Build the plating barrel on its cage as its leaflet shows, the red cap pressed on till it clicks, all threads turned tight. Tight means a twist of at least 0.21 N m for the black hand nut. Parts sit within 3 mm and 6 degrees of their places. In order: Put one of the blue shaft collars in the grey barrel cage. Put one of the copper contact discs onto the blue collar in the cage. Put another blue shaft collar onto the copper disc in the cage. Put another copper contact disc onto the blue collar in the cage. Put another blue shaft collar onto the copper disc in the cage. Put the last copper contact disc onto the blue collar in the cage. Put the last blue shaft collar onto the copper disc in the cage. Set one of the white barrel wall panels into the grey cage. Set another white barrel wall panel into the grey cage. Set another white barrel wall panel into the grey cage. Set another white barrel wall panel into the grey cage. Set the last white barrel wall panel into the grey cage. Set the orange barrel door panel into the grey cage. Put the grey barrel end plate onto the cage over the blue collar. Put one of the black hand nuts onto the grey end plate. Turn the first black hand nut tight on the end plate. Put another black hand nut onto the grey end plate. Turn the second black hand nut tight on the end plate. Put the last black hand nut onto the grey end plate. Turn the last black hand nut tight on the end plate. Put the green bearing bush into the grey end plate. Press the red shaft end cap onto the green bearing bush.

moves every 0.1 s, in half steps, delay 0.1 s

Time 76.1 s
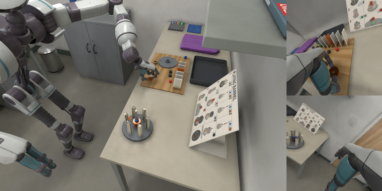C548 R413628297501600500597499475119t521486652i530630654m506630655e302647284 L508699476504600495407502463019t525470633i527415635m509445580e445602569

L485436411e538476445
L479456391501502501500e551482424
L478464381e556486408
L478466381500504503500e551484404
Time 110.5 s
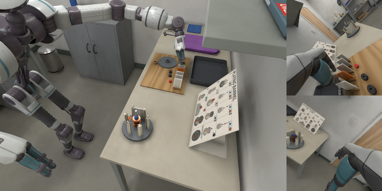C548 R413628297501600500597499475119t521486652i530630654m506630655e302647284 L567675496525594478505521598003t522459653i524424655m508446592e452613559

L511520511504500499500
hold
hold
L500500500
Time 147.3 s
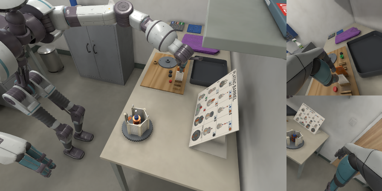C548 R413628297501600500597499475119t521486652i530630654m506630655e302647284 L562678478505599511499511401003t522459654i524425655m509446592e469600509

L501518501
L501534501
L501538501
L501530501t499497499i500501500
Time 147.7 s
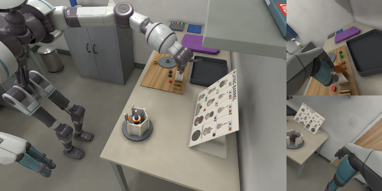C548 R413628297501600500597499475119t521486652i530630654m506630655e302647284 L563684478505599511499511401003t522459654i524425655m509446592e469603508

L500520500t499494499i500504500
L500510500t500494500
L500502500i500504500
Lt500497500i500504500
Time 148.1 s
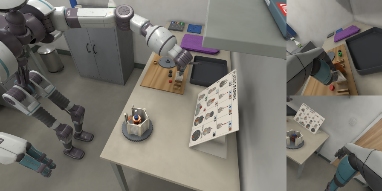C548 R413628297501600500597499475119t521486652i530630654m506630655e302647284 L563686478505599511499511401000t521453653i524428655m509446592e469605507

Lt500496500i501504500
Lt500496500i501505500
L500492500t501494498i501506498
L500486500t502482492i503519492m500500497
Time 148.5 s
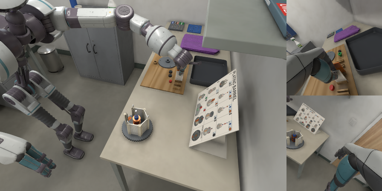C548 R413628297501600500597499475119t521486652i530630654m506630655e302647284 L563686478505599511499511401000t521451654i525431656m509446592e469605508

L500488500t504470486i506530485m500501496
Lt504467485i506531484
Lt505468485i506531484m500500496
Lm500500496
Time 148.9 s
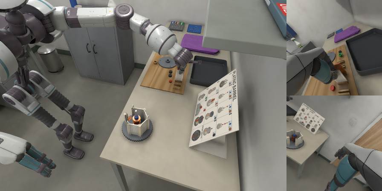C548 R413628297501600500597499475119t521486652i530630654m506630655e302647284 L563684478505599511499511401000t521450652i525433654m509446588e469604508

L500498500m500500496
L500492500m500500496
L500486500
L500478500m500500496e500484503
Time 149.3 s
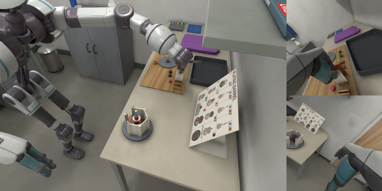C548 R413628297501600500597499475119t521486652i530630654m506630655e302647284 L563683478505599511499511401000t521449652i525433654m509446583e469603508

L500470500e500478503
L500456500e500470503
L497442497m500499498
L485420482500504500500
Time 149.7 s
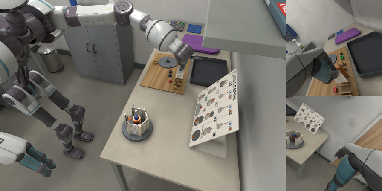C548 R413628297501600500597499475119t521486652i530630654m506630655e302647284 L563674478506599511499511401000t521449652i525433654m509446580e469597509

L466410463499510499500
L444428435499518499500e490446527
L423458413500524497500e491458520
L413476401500526497500e493452501
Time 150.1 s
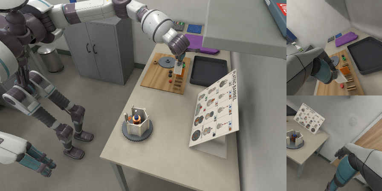C548 R413628297501600500597499475119t521486652i530630654m506630655e302647284 L551659465509599510487511401000t521449652i525433654m509445579e467587515

L413482401499528499500e493446490
L413482401497528500500e494456486
L410484401497526500500e497474483
L413482401496526499500e497478477
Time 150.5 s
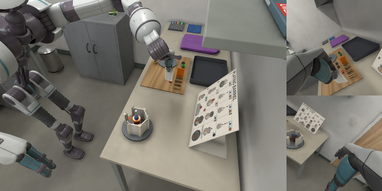C548 R413628297501600500597499475119t521486652i530630654m506630655e302647284 L532655444514599507467511406000t521449652i525433654m509445579e466578512

L413482401497528497500e497472469
L410484401499528499500e492450455
L413480401497528500500e490448448
L413484401497528500500e493468450
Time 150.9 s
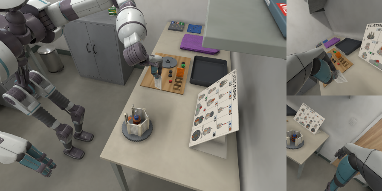C548 R413628297501600500597499475119t521486652i530630654m506630655e302647284 L514651422517598502449511415000t521449652i525433654m509445579e465569503

L413482401496528499500e495478449
L413480403496528499500t506469485m500499500e495482446
L416480403496526499500e493482442
L414484402496526499500e492484438
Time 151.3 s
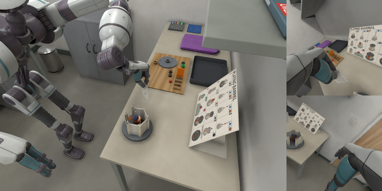C548 R413628297501600500597499475119t521486652i530630654m506630655e302647284 L495647401519598496433510427000t521449652i525433654m509444579e464564491

L414484402496528499500e490486439
L418494409496526501500e490492439
L428510422496524501500
L455528449497516500500
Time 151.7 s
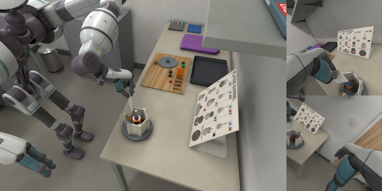C548 R413628297501600500597499475119t521486652i530630654m506630655e302647284 L478646381519598490420509441000t521449652i525433654m509444579e462563477

L480540477
L497530494499502501500
hold
L499500501
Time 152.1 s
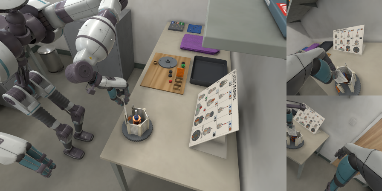C548 R413628297501600500597499475119t521486652i530630654m506630655e302647284 L475651378518598489418509444000t521449652i525433654m509444579e462566474

hold
hold
hold
hold
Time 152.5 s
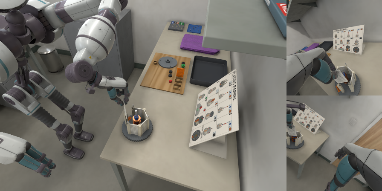C548 R413628297501600500597499475119t521486652i530630654m506630655e302647284 L475651378518598489418509444000t521449652i525433654m509444579e462566474

L500514500501498499500t507469485
L499526501501496499500
L499530499e500510486
L500522497
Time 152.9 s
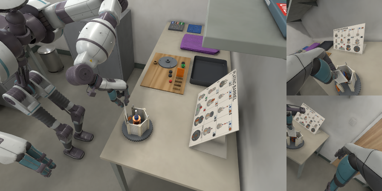C548 R413628297501600500597499475119t521486652i530630654m506630655e302647284 L475656378519598490419509442000t522449652i525433654m509444579e462568472

L501516499
L501514501
L499508504
L497506506
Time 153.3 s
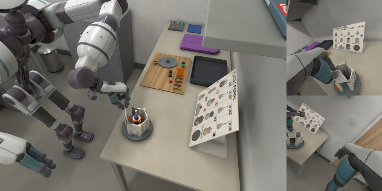C548 R413628297501600500597499475119t521486652i530630654m506630655e302647284 L475659378519598490419510442000t522449652i525433654m509444579e463570472

L499504504
L500506503
L501510496504500501500
L503514492508500503500
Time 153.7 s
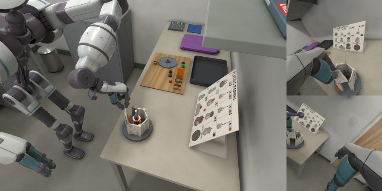C548 R413628297501600500597499475119t521486652i530630654m506630655e302647284 L475660378518598491419510442000t522449652i525433654m509444579e463571471

L504520484513500504500
L504526482516500504500
L504528484514500503500
L504524490510500501500
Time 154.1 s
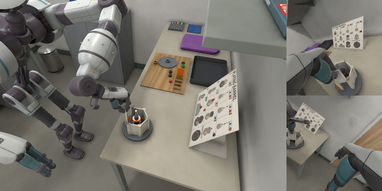C548 R413628297501600500597499475119t521486652i530630654m506630655e302647284 L476665376515599501419513443000t522449652i525433654m509444579e462574464

L501514496504500501500
hold
L500498500
hold
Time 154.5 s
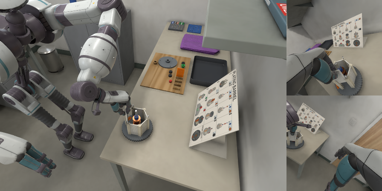C548 R413628297501600500597499475119t521486652i530630654m506630655e302647284 L476667375515599503419514444000t522449652i525433654m509444579e462575462

hold
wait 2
L501500499
hold
hold
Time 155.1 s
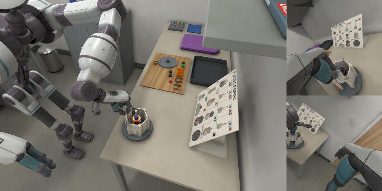C548 R413628297501600500597499475119t521486652i530630654m506630655e302647284 L476667375515599503419514444000t522449652i525433654m509444579e462575462

L500522500e499504493
L500544500
L499558499
L500560500t508469485
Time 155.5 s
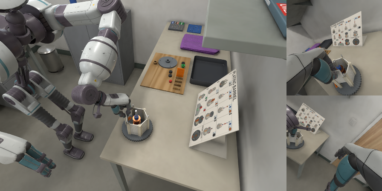C548 R413628297501600500597499475119t521486652i530630654m506630655e302647284 L476675375515599503419514444000t522449652i525432654m509444579e462579460

L500556500
L500544500t506476490i504524489e500522489
L499526499t502492497i501508497
Lt499500500i500499500
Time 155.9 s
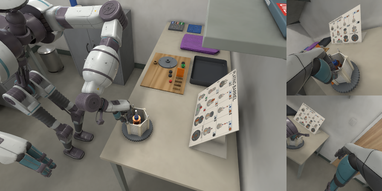C548 R413628297501600500597499475119t521486652i530630654m506630655e302647284 L476684375515599503419514444000t521450652i525432655m509444579e462585458

L500502500t500501500
hold
Lt501501500i500500499
Lt501503500i500498500
L500500500t501507500i499494500m500500502
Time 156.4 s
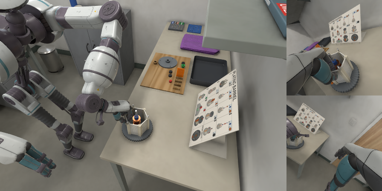C548 R413628297501600500597499475119t521486652i530630654m506630655e302647284 L476684375515599503419514444000t521452653i525429654m509444579e462585458

Lt501508500i499493500m500504505
Lt500505500i499496500m500500507
L500496500i500499500m500502507
L500476500t500500501m500502505
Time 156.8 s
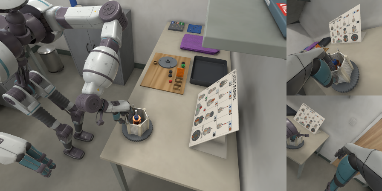C548 R413628297501600500597499475119t521486652i530630654m506630655e302647284 L476684375515599503419514444004t522459653i524424655m509446586e462585458

L501450501i500501500m500500506
L508418509501498501500e498452524
L520406526501494501500m500498504e498440535
Re500498500 L546430555501486501500e505454554
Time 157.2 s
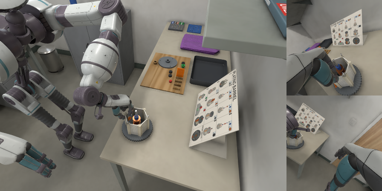C548 R413628297501600500597499475119t521486652i530630654m506630655e302647284 L478668377515599503420514442003t522459654i524424655m509446592e462575463

L568472582503480503500e512484564
L582500597504476504500e517502574
L586506598506474503500e514504568
L582510599506474503500e511506562
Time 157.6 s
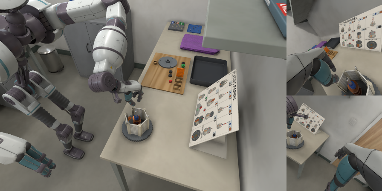C548 R413628297501600500597499475119t521486652i530630654m506630655e302647284 L494666397511599508430513430003t522459654i524424655m509446593e465574478

L580510598504476501500e510508564
L580512598504476501500e511516562
L580508598504476501500e507512555
L582512599504476501500e504512552
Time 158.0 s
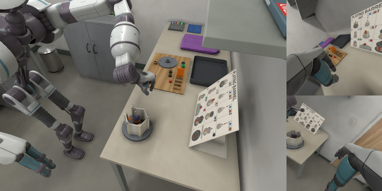C548 R413628297501600500597499475119t521486652i530630654m506630655e302647284 L511667418507599512444514418003t522459654i524424655m509446593e467576492

L582512599503476503500e504514547
L582508597503476503500e503514542
L580508598503476503500e504518533
L582510599503476503500e503520531
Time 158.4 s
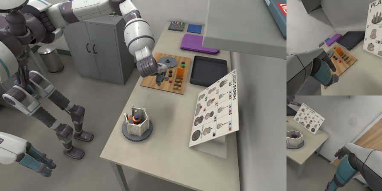C548 R413628297501600500597499475119t521486652i530630654m506630655e302647284 L528670440501599515459514410003t522459654i524424655m509446593e468580501

L582508599504476501500e503520523
L582510599504476501500e504528516
L580514598503476503500e506534509
L583510598503476503500e504532499
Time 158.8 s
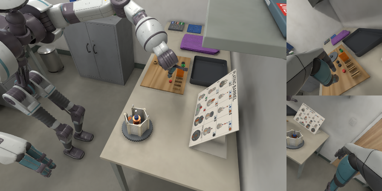C548 R413628297501600500597499475119t521486652i530630654m506630655e302647284 L546672462496599516476515404003t522459654i524424655m509446593e468585505

L580514598503476503500e504536487
L579510594501476501500
L572514587501478501500
L549524561503486500500
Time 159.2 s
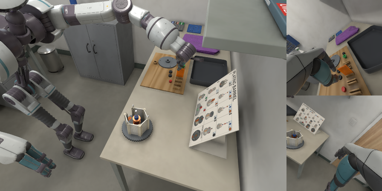C548 R413628297501600500597499475119t521486652i530630654m506630655e302647284 L562674482489598515494515401003t522459654i524424655m509446593e470595500

L528528534503494497500
L513518510503498497500
hold
L500500497
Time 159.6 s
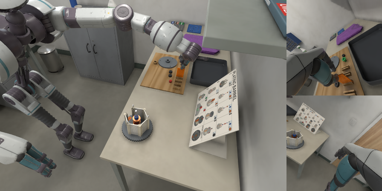C548 R413628297501600500597499475119t521486652i530630654m506630655e302647284 L566678487488598516497516401003t522459654i524424655m509446593e470601497

hold
hold
L500500500
hold
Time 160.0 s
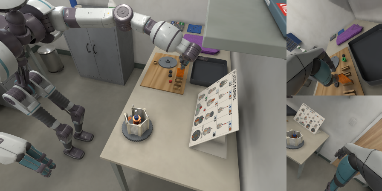C548 R413628297501600500597499475119t521486652i530630654m506630655e302647284 L566678487489598516497516401003t522459654i524424655m509446593e470601497

hold
L499516501
L500532503499502501500
L500538503
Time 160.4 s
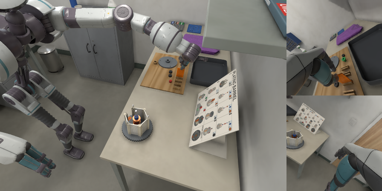C548 R413628297501600500597499475119t521486652i530630654m506630655e302647284 L566681487489598516496516401003t522459654i524424655m509446593e470603497

L501530501t500497500
L500520500t500494500i500504501
L499510499
Lt499494500i500505500
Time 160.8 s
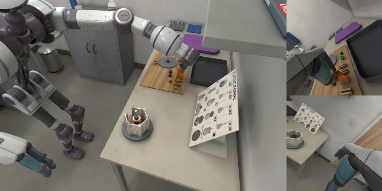C548 R413628297501600500597499475119t521486652i530630654m506630655e302647284 L566686487488598516496515401000t522454654i524427656m509446593e470606496

Lt500495500i501506500
Lt500495500i501507500
Lt500494498i501507498
L500492500t502482493i503519492m500500497
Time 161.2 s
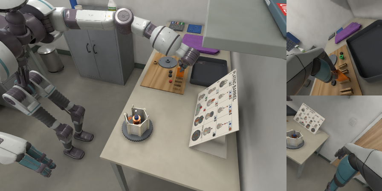C548 R413628297501600500597499475119t521486652i530630654m506630655e302647284 L566686487489598516496515401000t521452654i525432656m509446593e470606496

L500486500t504469485i506529485m500501496e500482500
L500488500t505464483i507531483e500484500
L500494500t505465484i507534483m500500496
Lt505467485i507535483m500500496
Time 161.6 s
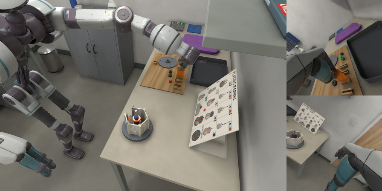C548 R413628297501600500597499475119t521486652i530630654m506630655e302647284 L566684487489598516496515401000t521449653i525432655m509447589e470604496

Lm500500496
Li507535482m500500496
L500494500
L500484500m500500496
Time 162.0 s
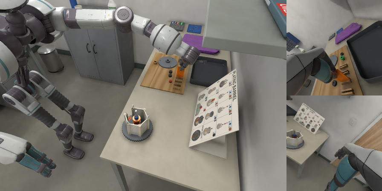C548 R413628297501600500597499475119t521486652i530630654m506630655e302647284 L566684487488598516496515401000t521449653i525432655m509446583e470603496

L500476500
L499472499m500499497
L496460496500502500500
L490450487500508500500
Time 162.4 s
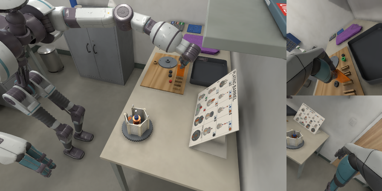C548 R413628297501600500597499475119t521486652i530630654m506630655e302647284 L566677487489598516496515401000t521449653i525432655m509445580e470599498

L469450463501520501500m500499499
L445458439500534503500e491428551
L428464422501544504500e487426549
L420468411501550504500e487434538
